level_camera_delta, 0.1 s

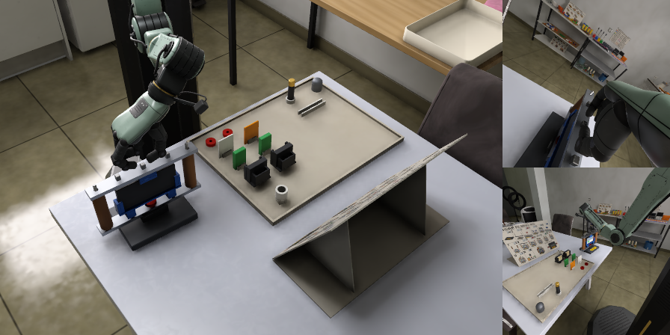R -244 832 826, -6 100 -6, -84 -8 -53, 12, tips 22 33 128, 23 76 131, 8 52 88, -13 49 79. Base. Camera 1778, 0 71 70, 100 -1 0

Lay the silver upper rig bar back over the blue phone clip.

R500478500500500500497t500503501i500499500m500500500r500500501 B500500500
